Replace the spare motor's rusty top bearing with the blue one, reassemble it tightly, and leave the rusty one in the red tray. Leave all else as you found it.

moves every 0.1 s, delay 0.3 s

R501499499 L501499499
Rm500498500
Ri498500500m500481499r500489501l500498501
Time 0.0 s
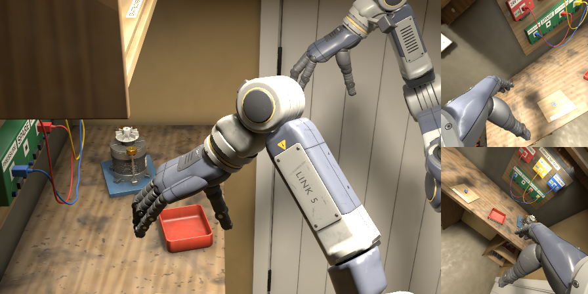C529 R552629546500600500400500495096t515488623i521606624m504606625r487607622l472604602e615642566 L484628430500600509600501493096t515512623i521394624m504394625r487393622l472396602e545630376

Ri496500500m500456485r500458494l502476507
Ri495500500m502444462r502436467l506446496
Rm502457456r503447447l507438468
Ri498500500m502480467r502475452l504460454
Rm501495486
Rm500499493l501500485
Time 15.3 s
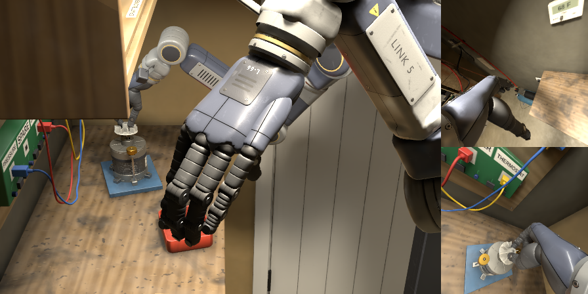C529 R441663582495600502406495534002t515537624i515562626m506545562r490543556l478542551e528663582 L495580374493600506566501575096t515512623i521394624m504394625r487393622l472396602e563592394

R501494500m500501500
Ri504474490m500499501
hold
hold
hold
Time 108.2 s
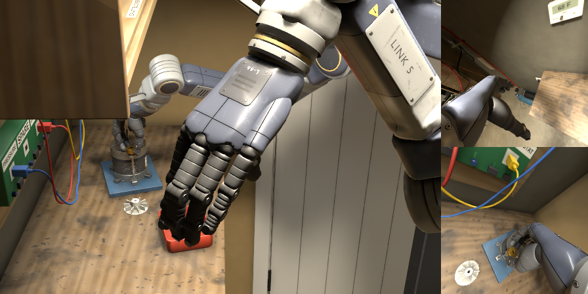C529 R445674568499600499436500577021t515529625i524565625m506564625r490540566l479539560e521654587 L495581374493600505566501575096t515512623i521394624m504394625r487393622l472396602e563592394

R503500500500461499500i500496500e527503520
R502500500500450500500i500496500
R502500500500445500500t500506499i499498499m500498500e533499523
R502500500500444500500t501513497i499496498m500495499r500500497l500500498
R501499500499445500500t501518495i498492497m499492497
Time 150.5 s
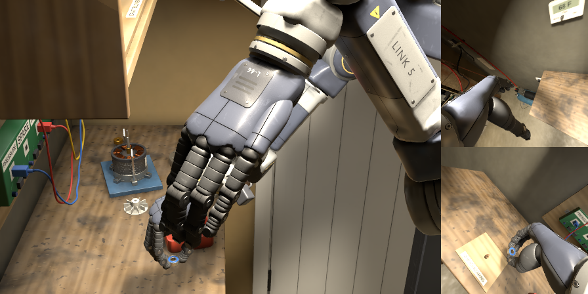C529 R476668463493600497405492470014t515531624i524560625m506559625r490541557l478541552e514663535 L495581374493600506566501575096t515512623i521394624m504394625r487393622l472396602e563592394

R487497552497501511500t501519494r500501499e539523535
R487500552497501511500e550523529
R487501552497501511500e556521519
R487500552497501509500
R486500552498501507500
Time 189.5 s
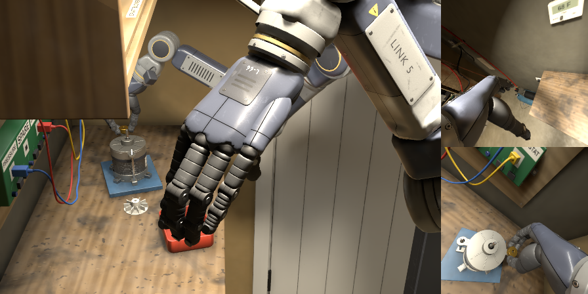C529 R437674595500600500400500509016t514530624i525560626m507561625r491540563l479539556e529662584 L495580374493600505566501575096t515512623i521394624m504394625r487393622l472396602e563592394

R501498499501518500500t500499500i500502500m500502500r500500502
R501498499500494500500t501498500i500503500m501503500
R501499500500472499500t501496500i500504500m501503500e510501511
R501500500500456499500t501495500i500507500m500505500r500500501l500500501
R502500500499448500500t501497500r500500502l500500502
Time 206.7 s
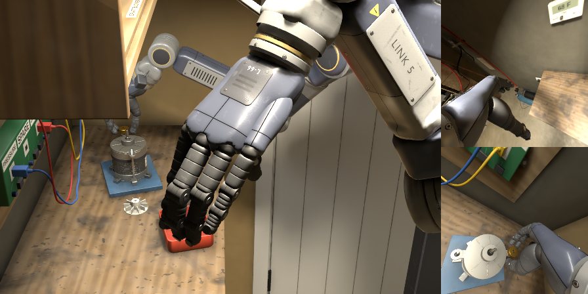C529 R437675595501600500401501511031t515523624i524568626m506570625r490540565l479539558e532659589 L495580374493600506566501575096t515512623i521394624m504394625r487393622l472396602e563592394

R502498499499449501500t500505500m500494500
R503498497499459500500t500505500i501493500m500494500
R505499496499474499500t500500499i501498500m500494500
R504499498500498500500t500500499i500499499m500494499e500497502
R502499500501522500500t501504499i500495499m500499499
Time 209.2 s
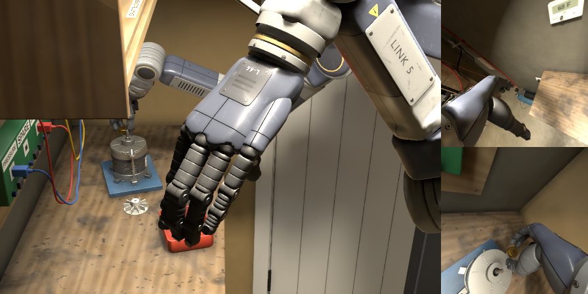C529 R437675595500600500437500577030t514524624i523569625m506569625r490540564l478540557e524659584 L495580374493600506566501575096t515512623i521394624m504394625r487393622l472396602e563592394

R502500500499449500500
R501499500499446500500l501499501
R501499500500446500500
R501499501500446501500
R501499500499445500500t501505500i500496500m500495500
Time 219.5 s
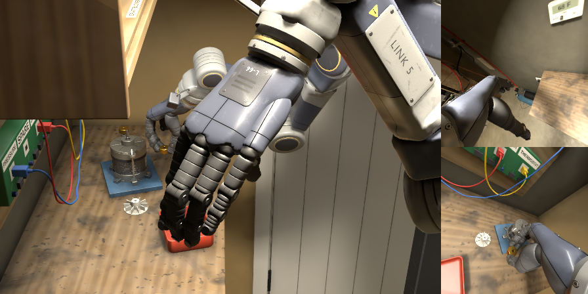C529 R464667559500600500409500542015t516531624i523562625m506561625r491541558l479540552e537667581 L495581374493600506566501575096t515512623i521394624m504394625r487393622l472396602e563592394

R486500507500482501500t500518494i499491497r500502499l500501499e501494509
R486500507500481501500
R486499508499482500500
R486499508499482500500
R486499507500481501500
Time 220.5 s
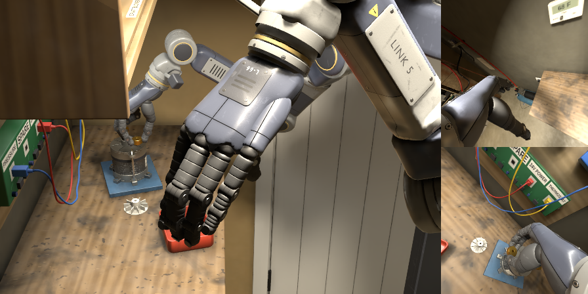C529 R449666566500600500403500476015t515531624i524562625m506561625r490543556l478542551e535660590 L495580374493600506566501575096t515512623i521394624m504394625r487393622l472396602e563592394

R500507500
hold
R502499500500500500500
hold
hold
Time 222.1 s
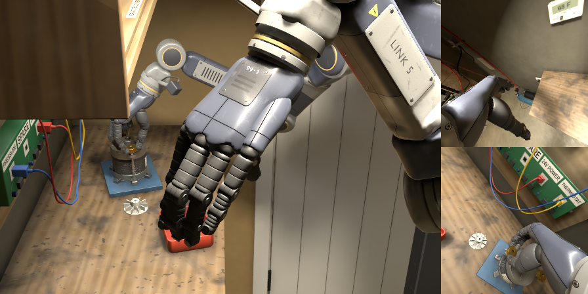C529 R445674569500600500407500462015t515531624i524561625m506561625r490543556l478542551e535660590 L495580374493600506566501575096t515512623i521394624m504394625r487393622l472396602e563592394

hold
R501500500500510500500t499517495i499493498m500491496
R501500500500522500500t499516495i499494498
R501500500500535500500t499515495
R501500500500544500500t500515496m499492497
R501500500501549500500i499495499e486504485
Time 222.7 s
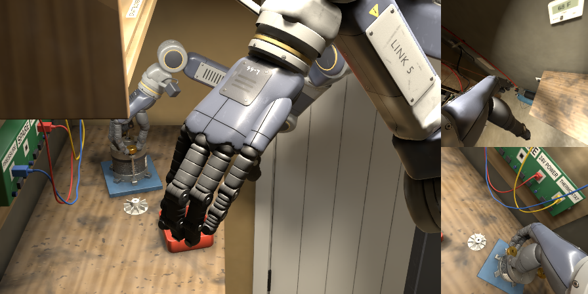C529 R445674569500600500404500472016t515531624i524561625m506561625r490543556l478542551e535660590 L495580374493600506566501575096t515512623i521394624m504394625r487393622l472396602e563592394

R500500500501550500500t501514496
R500500500500550500500t502514496
R501500501500548500500t501511497i499497499m500494498e470491483
R501500501500539500500t500504499i500499499m500498499
R501499500500526500500t500499500i500501500m500501500
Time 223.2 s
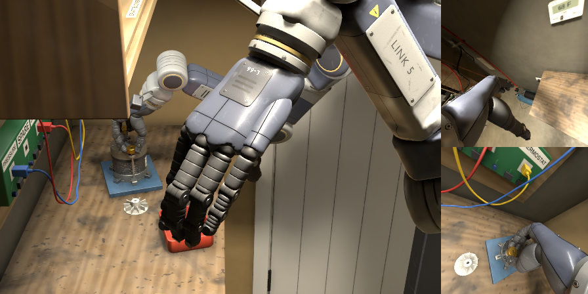C529 R445674568500600499421500561016t513531624i524561625m506562625r490543556l478542551e528663580 L495580374493600506566501575096t515512623i521394624m504394625r487393622l472396602e563592394

R501499500500504500500t500498500i500502500m500502500
R501500501500481500500t500497500i500504500m500503500
R501500501500462500500t500496500i500505500m500504500e524507516
R501499500500450500500t501496500i500505500m500505500r500498504l500498503
R502499500500445500500t502498500r500499504l500499503
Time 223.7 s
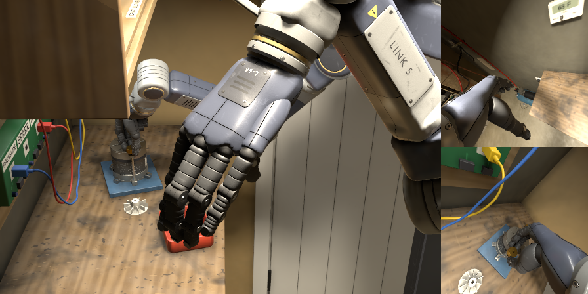C529 R445674568500600500444500583020t513528624i524563625m506564625r490543556l478542551e521661576 L495581374493600506566501575096t515512623i521394624m504394625r487393622l472396602e563592394

R501499500500444500500r500498507l501498506e521498520
R501499500499444500500l501499503
R501499500499444500500r500500504
R501498500499444501500r500500502l500500502
R500498501499444501500t500505500i500497500m501496500r500500503l500499503
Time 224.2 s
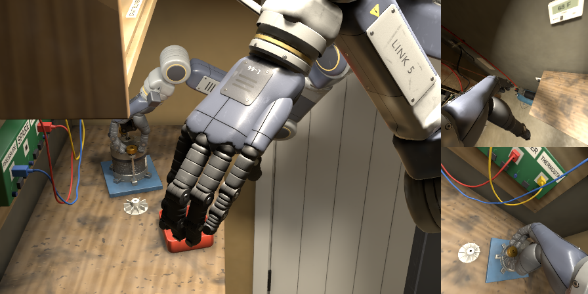C529 R445674569502600501400502493029t515525624i524568625m506569625r490541562l479540556e535662587 L495580374493600506566501575096t515512623i521394624m504394625r487393622l472396602e563592394

R500498501499444500500i500496500m501495500
R501498500499446500500t500505500m500495500e467467508
R501498499499456500500t500504500i500496500m500494500
R501498499499470501500t500499500i500496500m500494500
R502499499499495501500i500496500m500494500
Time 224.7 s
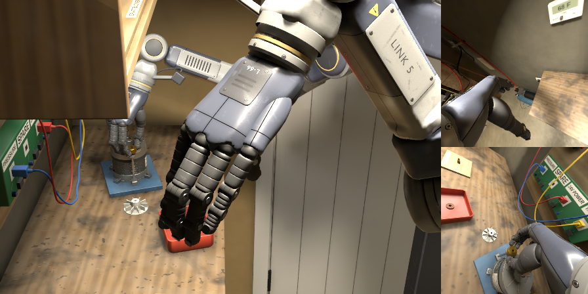C529 R445674569501600501455501411021t515529624i524565625m507565625r490541566l478539559e525649595 L495580374493600505566501575096t515512623i521394624m504394625r487393622l472396602e563592394

R502499500500518500500t500503499i499500500m500499499
R502499501501538500500t501510498i499499500m500498499r500500499e526521502
R502499501501550500500t501515496i499497499m500495497r500500497l501501498
R502499500500555501500t502516496i499494498m499492497
R501499499500556501500t502514496i499493497m499492496r500500497l501501497
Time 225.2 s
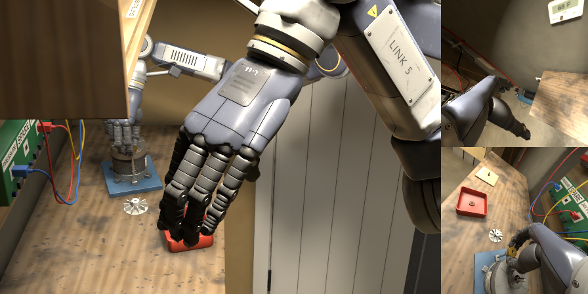C529 R445674569501600501451501413018t515529624i524563625m507562626r490541566l478539559e526649595 L495581374493600506566501575096t515512623i521394624m504394625r487393622l472396602e563592394

R501499499500556500500t502514496i499493498m499491496r500500497
R501499499500555500500l500500498e501513485
R501499499500555500500r500500497l500500498
R500499499501556501500
R500498499501556500500r500500497l500501498e471497481
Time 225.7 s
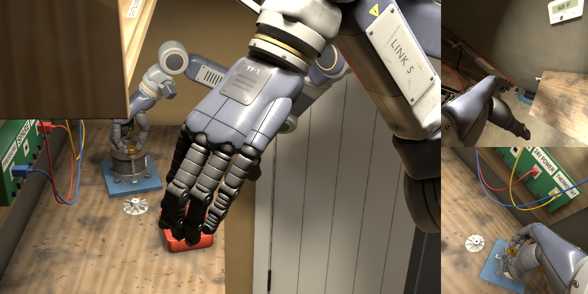C529 R445674569501600500401501487016t515531624i524562625m506561625r490541562l479540556e536661589 L495580374493600506566501575096t515512623i521394624m504394625r487393622l472396602e563592394

R500498499501554500500t502511497i499495499m500494498
R500498499501545500500t501504499i500499499m500498499r500501500l501500500
R500498499501530500500t501500500i500501500m500501500r500500502l500499501
R501498500501506500500t501498500i500503500m500502500e493495499
R501499500500482499500t501497500i500504501m500503500
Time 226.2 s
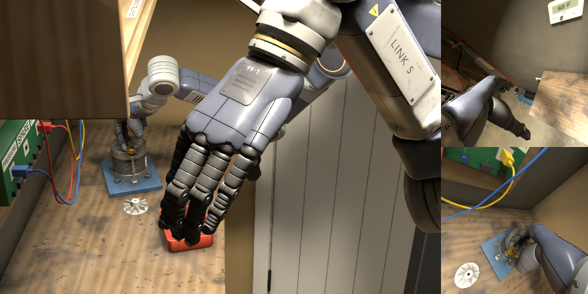C529 R445674569500600499441500581017t514530624i524562625m506561626r490541558l479541553e523661578 L495581374493600505566501575096t515512623i521394624m504394625r487393622l472396602e563592394

R501500500500462499500t501496499i500505500m500504499
R502500500500450499500t500496500i500504500m500506500r500500502l500500502e529507519
R502500500500445500500t500498500r500499503l501499503
R501500500499444500500
R500499500499444500500i500501500r500500502l501499502e512491520
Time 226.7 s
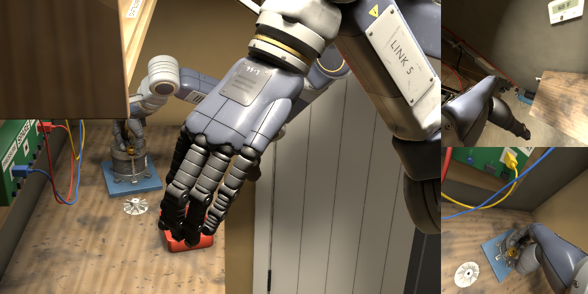C529 R445674569500600500415500553027t515525624i524567625m506566625r490541561l478540555e529663583 L495580374493600506566501575096t515512623i521394624m504394625r487393622l472396602e563592394

R501499501500444500500t501501500r500500502l500500502
R501500500500444500500
R501499500499444500500t501504500i500496500m500495500r500500502l500501502
R501499500499444500500t500505500i500495500m500494500
R501498500499446500500i500495500
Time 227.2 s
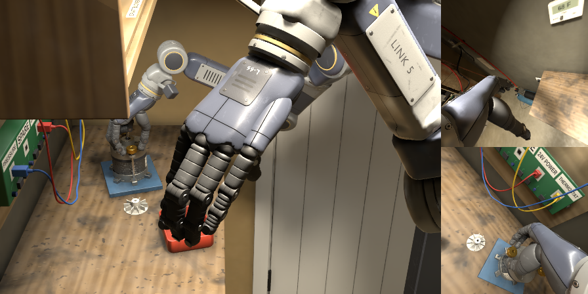C529 R445674569501600501407501463029t515525624i524569625m506569626r491540564l479538558e535660591 L495580374493600506566501575096t515512623i521394624m504394625r487393622l472396602e563592394

R501498499499456500500t500504500i500495500m500494499
R501498499499470500500t500504500i500495500m500494500e477478499
R501499500500494500500t500499500i500495500
R502499500500518500500t499503499i499499499m500499499
R502500500500538500500t500509498i499497499m500498498r499500499l500500499
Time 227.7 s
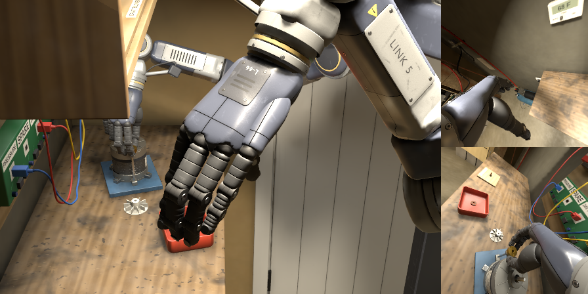C529 R445674569500600500474500404019t515529625i524563626m506562625r491540566l479539560e522646595 L495580374493600505566501575096t515512623i521394624m504394625r487393622l472396602e563592394

R502500501501550500500t501515496i499495498m500495497r500500497l500500497
R501499500501555501500t503516496i499494498m500493497e530527495
R501499500500556501500i499492498m500491497r500500497
R501499499500556501500r500500497l501501498
R500499499500556500500l501501498
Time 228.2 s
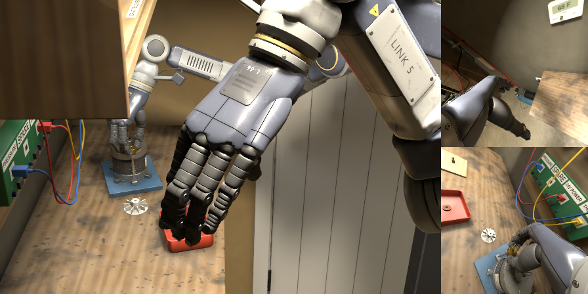C529 R445674569501600501421501439016t515531624i524562625m506562625r490540564l479539557e533655594 L495580374493600506566501575096t515512623i521394624m504394625r487393622l472396602e563592394

R501499499500556500500r500500497l501501498
R501499499500556500500r500500497l500500498e480502483
R501499500500556500500
R501499500501554500500r500501497l500500498
R501498499501544500500
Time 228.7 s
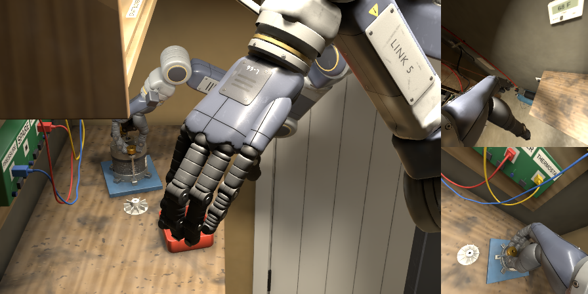C529 R445674569500600499404500528016t515530625i524561626m506561626r490540560l479540555e534662587 L495580374493600505566501575096t515512623i521394624m504394625r487393622l472396602e563592394

R500498499501532499500e474489487
R500499500500517499500r499501499l500501498
R501498500500506499500
hold
Rt504515496m499492496r500502499
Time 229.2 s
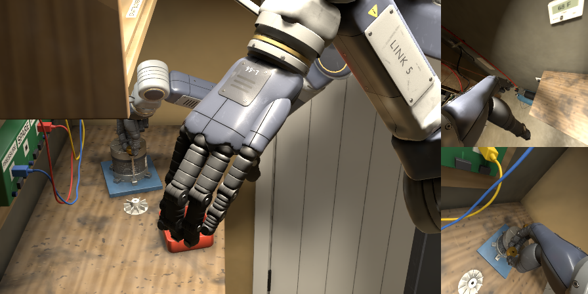C529 R445674569499600500453500588016t514530625i524560625m506561626r491541557l479540552e521660578 L495580374493600505566501575096t515512623i521394624m504394625r487393622l472396602e563592394

hold
hold
R501499499500499500500t501508498i499497499m500496498
R501499499500496500500t499500500i500499500m501500500r500499500
R501498499500487500500t499498500i500501500m501502500
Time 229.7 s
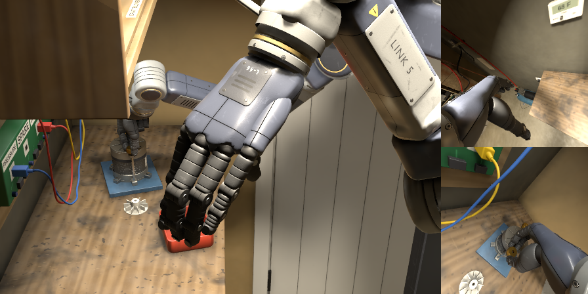C529 R445674569500600500455500589016t515530625i524560626m505560626r490543556l478541551e519659577 L495580374493600506566501575096t515512623i521394624m504394625r487393622l472396602e563592394

R501499500500475500500t500497500i500503500m500503500
R501500500500462500500t500497500i500504500m500504500e525507517
R502500500500451500500t500494500i500507500m500507500r500499502l500499501
R502499500499446500500t500497500r500499504l500499503
R501499500499445500500t500499500m500503500l501498506e522497520
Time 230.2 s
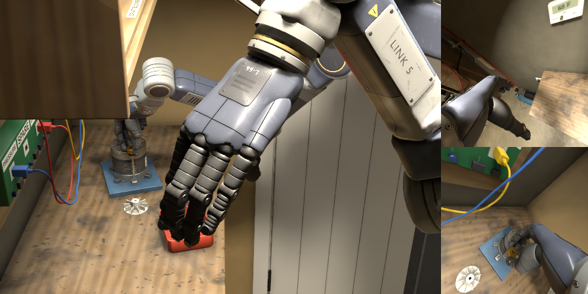C529 R445674569500600500432500573021t515527625i524563626m506564626r490542556l478541551e523660580 L495581374493600506566501575096t515512623i521394624m504394625r487393622l472396602e563592394

R501500500500445500500i499501500r500499507l501499505
R501500501500445500500r500499505
R501499501499445500500r500500504l500500502
R501499501499445500500t500506500i500494500m500495500r500500503l500500503
R501499500499444500500t500507500m500494500
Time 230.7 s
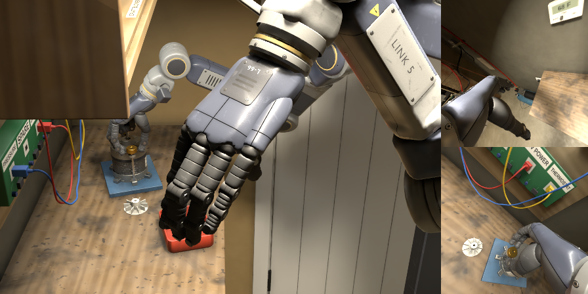C529 R445674568501600501402501482030t515524625i524569626m506569626r490540562l479539556e536660590 L495580374493600506566501575096t515512623i521394624m504394625r487393622l472396602e563592394

R501499500499446500500i500493500m500494500
R501498500499456500500i500493499m500494499e469472501
R502498499499470500500t500500499i500498499m500494499
R502499500500495500500m500497499
R502499500500519500500t501509498i499496499r500500499
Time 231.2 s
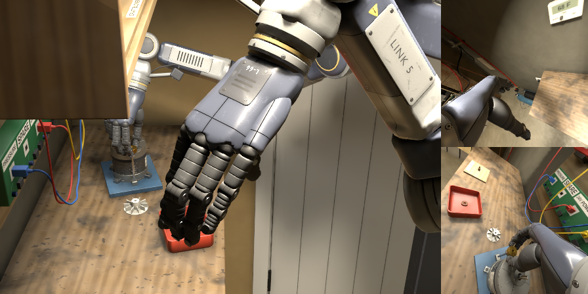C529 R445674569500600500469500405019t515529625i524563626m506562626r490540566l479539559e522645596 L495581374493600505566501575096t515512623i521394624m504394625r487393622l472396602e563592394

R503499501501538501500t501515497i499494499m500498499r500500497l500500497
R502499500501550501500i499493499m500497499l501500497e533526500
R501499499500555500500t502513497i499492498m500494498r500500497
R501499499500555500500t503514496i498491497m500492496r500500497l501501498
R500499499500555500500t504515495i498491497l500500498
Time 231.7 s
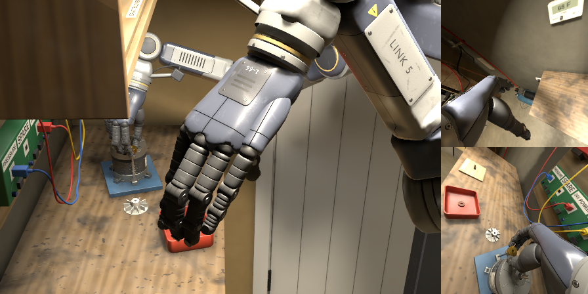C529 R445674569500600501435501424016t514531625i524562626m506562626r490540564l479539557e530651596 L495580375493600505566501575096t515512623i521394624m504394625r487393622l472396602e563592394

R500499499500556501500r500500497l500500498
R501499500500556501500t504516495r500500497l500500498
R501498500500556500500l500501498e479502483
R501498499501556500500t505516495r500501497l500501498
R500498499501554500500t503512497i499494498m500495498r500501499
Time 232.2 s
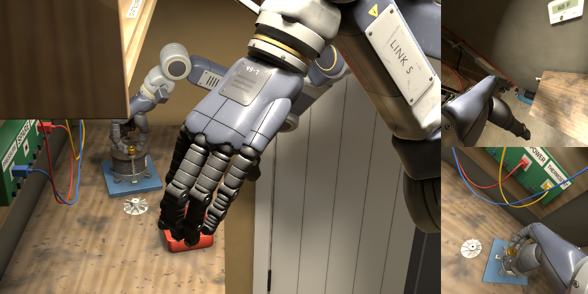C529 R445674569500600499402500518016t514530624i524561626m506561625r491540560l479540554e535662588 L495580374493600505566501575096t515512623i521394624m504394625r487393622l472396602e563592394

R501498500501544500500t501504499i500498499m500498499r500500501l500499500e467490482
R501498500501530500500t500499500i500501500m500501500l500499501
R501498500501506499500t500498500i500503500m500502500
R501499500500483499500t501497500i500504500m500503500
R501500500500463499500t500496500i500505500m500504500e523505517
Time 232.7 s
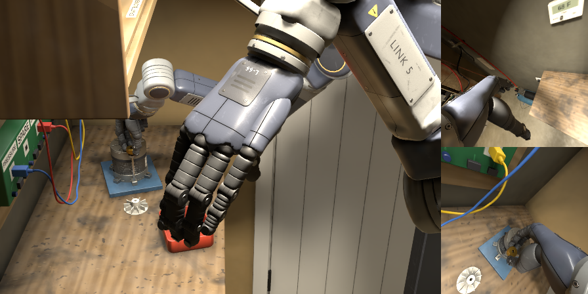C529 R445674569499600500449500586018t513529625i524561625m506562625r491540559l478540553e521659579 L495581374493600506566501575096t515512623i521394624m504394625r487393622l472396602e563592394

R502500500500450499500t501496500i500506500m500505500r500500502l500500502
R502500500500445499500t501498500l501499503
R501500500499444500500l501498503e524497520
R501499500499444500500r500500502l501499503
R501499500499444500500l500500502
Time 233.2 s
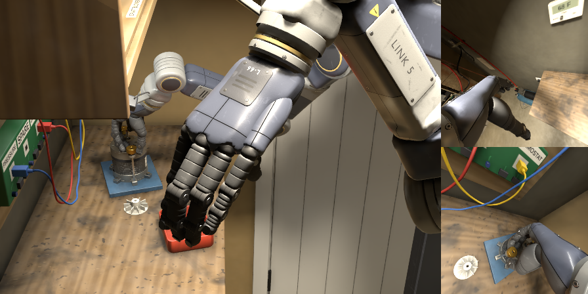C529 R445674569501600500410501544028t514525625i524568625m506567625r491540560l478540554e529661585 L495580374493600506566501575096t515512623i521394624m504394625r487393622l472396602e563592394

R501500500499444500500r499500502
R501499501499444500500t501506500i499495500m500496500r499500504l500501502
R501499500499444500500m500495500
R501498500499446500500t500506500i500494500m500495500r500500502
R501498500499456501500t500505500i500494500m500495500e468472501
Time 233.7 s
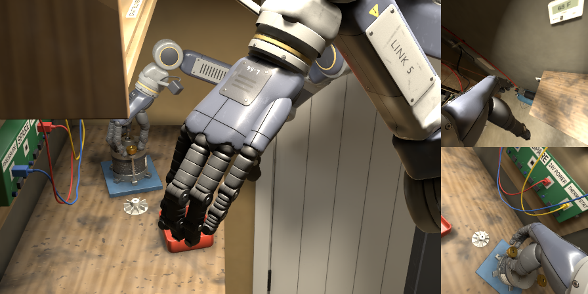C529 R445674569501600501423501436028t515525625i524569626m506568625r490540564l479539558e533653596 L495580374493600506566501575096t515512623i521394624m504394625r487393622l472396602e563592394

R501498499499470501500t500499500i500494500m500495500
R501499499500494500500i500499500m500497500
R501499500500518500500t500508498i499497499m500498499
R502500501501538500500t500515496i499496498m500498498r500500497l500500498
R502500501501550500500t501519494i499493497m500496497e533526501
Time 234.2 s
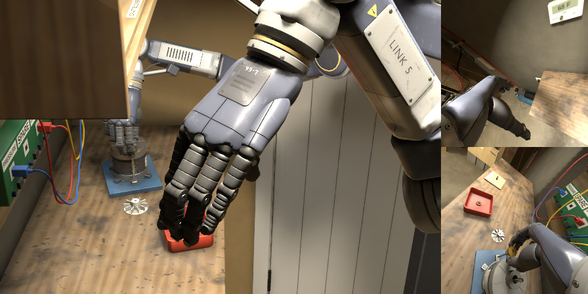C529 R445674569500600500478500402019t516528625i524562626m506562626r490540566l479539559e521642597 L495581374493600506566501575096t515512623i521394624m504394625r487393622l472396602e563592394

R502499500500555501500t502516495m499494497r500500497l501500497
R501499499500556501500t503515496i499492498r500500497
R500499499500556501500t503514496m499492497r500500497l501501498
R500498499500555500500r500500497l500500498
R500498499500555500500e488508484
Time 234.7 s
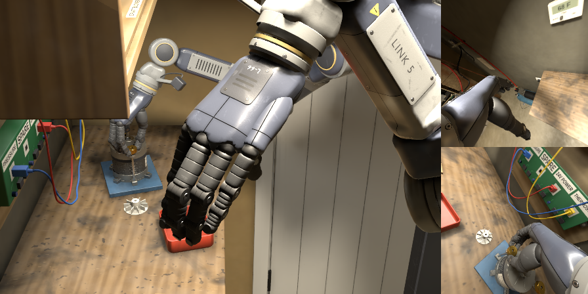C529 R445674569501600500415501448016t514532624i524563625m506563625r490540563l479539557e534653597 L495580375493600505566501575096t515512623i521394624m504394625r487393622l472396602e563592394

R500499499501556500500m500494498r500501497l500500498
R500499499501556500500
R500498500501554500500t503512497i499495498m500496498r500500498e464492479
R500498500501545500500t501504499i500498499m500498499r500499501
R500498500501533500500t500499500i500501500m500501500l500500501
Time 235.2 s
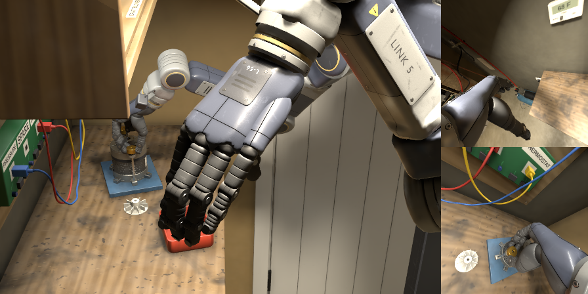C529 R445674569500600499417501556016t514531624i524561626m506561625r490541559l479540554e529661585 L495580374493600505566501575096t515512623i521394624m504394625r487393622l472396602e563592394

R501498500500518500500t501498500i500503500m500502500
Rt501497500i500504501m500503500r500500501
Rt501496499i500505500m500504499
Rt501496500i500506500m500505500r500500503l501499502
Rt501498500r500501504l501499504
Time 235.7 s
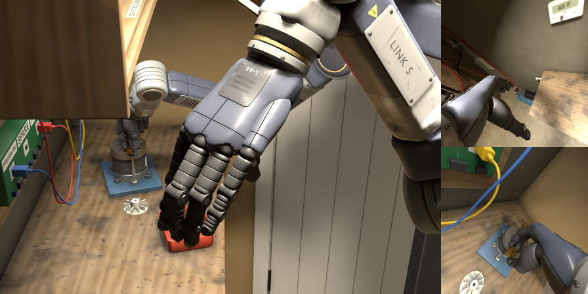C529 R445674569499600499455500589021t513527625i524564625m506564625r490540560l478540554e519658579 L495581374493600506566501575096t515512623i521394624m504394625r487393622l472396602e563592394

Ri499502500
R501500499r500501503l500500503
hold
Rr500500502
Rl500500501
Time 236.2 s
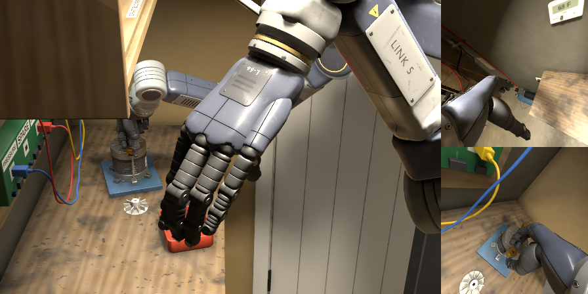C529 R445674569500600500455500589030t514524624i524569625m506568625r491540564l479539558e519658579 L495581374493600506566501575096t515512623i521394624m504394625r487393622l472396602e563592394

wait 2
R501499500500488500500
R501499500500475500500e515503514
R502500501500461500500
R502500500500450500500
R502500500500446500500e530502521
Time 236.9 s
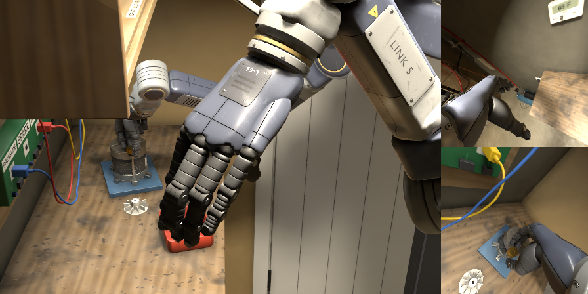C529 R445674568500600500444500583029t514524624i523569625m506569625r491540566l479539560e520658580 L495581374493600506566501575096t515512623i521394624m504394625r487393622l472396602e563592394

R501499500500445500500
R501499500499444500500
R501499500499444500500
R501499501499444500500
R501499501499444500500t501505500i500496500m500496500
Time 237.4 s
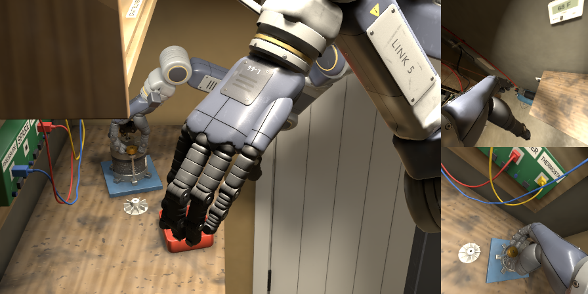C529 R445674568501600500400501493029t514524624i523569625m506569625r491540566l479539560e536659592 L495580374493600506566501575096t515512623i521394624m504394625r487393622l472396602e563592394

R501499500499445500500i500495500e473472509
R501498499499446500500t500505500i500495500m500495500
R501498500499456501500t500505500i500495500m500495500
R501498499499470501500t500499500i500495500m500495500
R501499499500494500500i500494500m500495500
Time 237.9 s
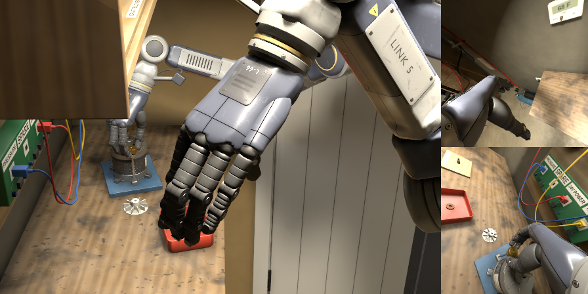C529 R445674569501600501455501411021t515528625i523564626m506565625r491540566l479539560e526646598 L495580375493600505566501575096t515512623i521394624m504394625r487393622l472396602e563592394

R501499499500518500500t500504499i500498500m501500500e513508504
R502500500501538500500t500512497i500498499m500499499r500500499l500500499
R502499501501550500500t501518496i499496498m500497498r500500497l501500497
R501499500500555501500t502514497
R501499499500556501500t503513497i499494498m500494498r499500497
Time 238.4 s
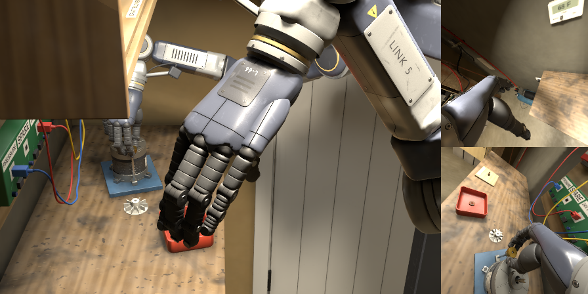C529 R445674568501600500460501409018t515527625i524561626m506561626r491540566l479539560e523644598 L495581374493600506566501575096t515512623i521394624m504394625r487393622l472396602e563592394

R501499499500556501500t503513496i499493497m500493497r499500497l501500497
R500499499500556500500t503514496e500513486
R500498499500555500500r500500497
R501498499500555500500r500501497l500500498
R501498499501556500500l500500498e468498480
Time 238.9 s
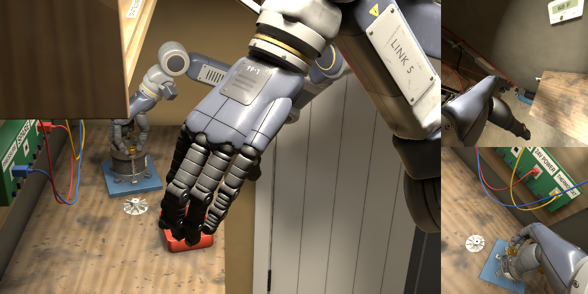C529 R445675569500600500401500487016t514531624i524561625m506562625r490540561l479539556e537657594 L495580374493600506566501575096t515512623i521394624m504394625r487393622l472396602e563592394

R501498499501555500500t503511497i499495499m500495498r500500498
R501498499501545500500t501504499i499498499m500498499r500499501l500500501
R501498499501530500500t500499500i500501500m500501500e475492486
R501498499501506500500t500498500i500502500m500502500
R501499500500482499500t501497500i500503500m500503500
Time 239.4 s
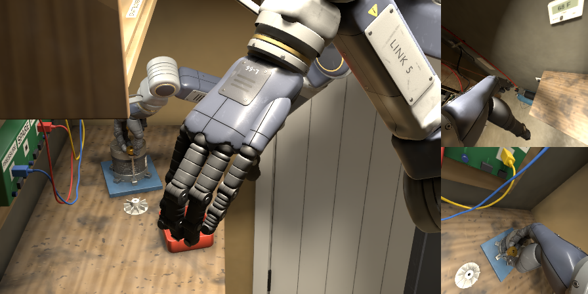C529 R445675569499600499441500581017t514530624i524561625m507562625r490540558l479539553e522658582 L495581374493600505566501575096t515512623i521394624m504394625r487393622l472396602e563592394

R502500500500462498500t501496500i500505500m500504500
R502500500500450499500i500505500m500505500r500500502l501500502e531504522
R502500500500446500500i500504500m500503500l501500504
R501500501500445500500
R501500500499444500500r500500502l500500503e515490520
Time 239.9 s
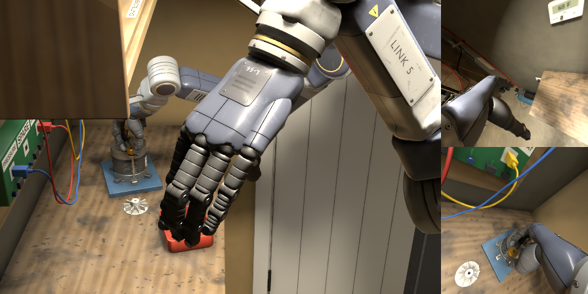C529 R445674568500600500421500561025t515526625i524565625m507567626r490540560l478539554e526659585 L495580374493600506566501575096t515512623i521394624m504394625r487393622l472396602e563592394

R501499500499444500500r500500502
R501499501499444500500r500500502
R501499501499444500500t500505500i499497501m500495500r500500503l500500501
R501499500499444500500t500506500i499496501m500494500
R501499499499446500500i500495500m500494500
